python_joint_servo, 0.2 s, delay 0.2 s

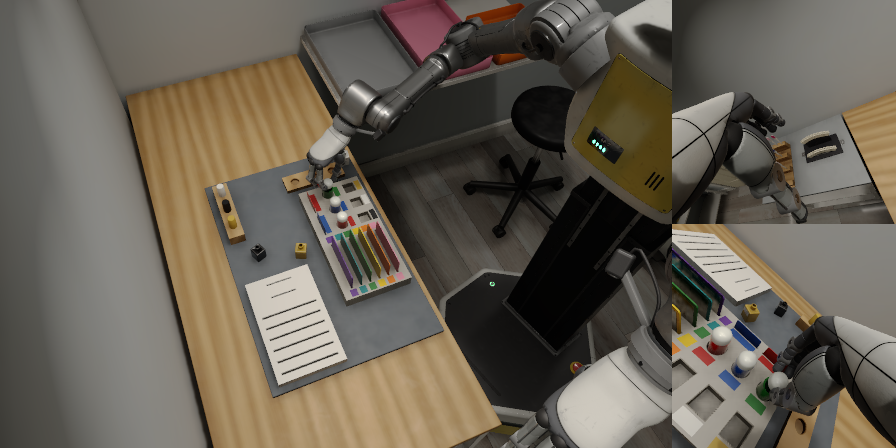R joints -22 48 2 118 37 -52 18, 424 -511 97, 2 4 -100, 100 -2 2, 19, tips 15 31 134, 26 66 136, 7 68 135, -11 47 60. L joints 72 58 -36 117 66 -103 62, 647 222 557, 0 0 -100, -100 0 0, 104, tips 9 10 133, 25 -112 135, 7 -113 135, -11 -113 131. Torso joints 868. Base. Camera 920 198 1156, -34 -46 -82, -81 59 0
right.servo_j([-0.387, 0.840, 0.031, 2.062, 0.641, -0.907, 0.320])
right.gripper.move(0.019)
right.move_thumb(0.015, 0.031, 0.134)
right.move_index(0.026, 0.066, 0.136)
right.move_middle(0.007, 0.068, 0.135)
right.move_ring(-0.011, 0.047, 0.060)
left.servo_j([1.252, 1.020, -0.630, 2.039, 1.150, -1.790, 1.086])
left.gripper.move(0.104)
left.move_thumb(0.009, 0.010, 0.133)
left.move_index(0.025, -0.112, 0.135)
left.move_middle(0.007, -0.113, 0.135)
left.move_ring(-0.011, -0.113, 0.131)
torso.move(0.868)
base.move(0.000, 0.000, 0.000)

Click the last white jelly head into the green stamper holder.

right.servo_j([-0.381, 0.834, 0.021, 2.056, 0.626, -0.912, 0.321])
right.gripper.move(0.004)
right.move_thumb(0.015, 0.044, 0.131)
right.move_index(0.025, 0.060, 0.134)
right.move_middle(0.007, 0.063, 0.133)
